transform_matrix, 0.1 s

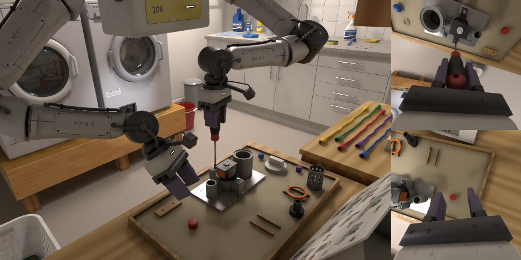R 348 -225 163, 55 25 -80, 42 -91 0, 46. L 250 -14 233, 0 0 -100, 13 -99 0, 33. Base. Camera 761 -579 570, -65 62 -43, 70 71 -4
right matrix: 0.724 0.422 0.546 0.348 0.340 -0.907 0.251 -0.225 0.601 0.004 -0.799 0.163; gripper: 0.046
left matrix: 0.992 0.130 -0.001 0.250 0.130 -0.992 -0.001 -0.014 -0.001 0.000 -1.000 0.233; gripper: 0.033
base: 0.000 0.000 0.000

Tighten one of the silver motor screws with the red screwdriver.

right matrix: 0.724 0.422 0.546 0.348 0.340 -0.907 0.251 -0.225 0.600 0.004 -0.800 0.163
left matrix: 0.954 -0.299 -0.001 0.248 -0.299 -0.954 0.000 -0.015 -0.001 0.000 -1.000 0.231; gripper: 0.000
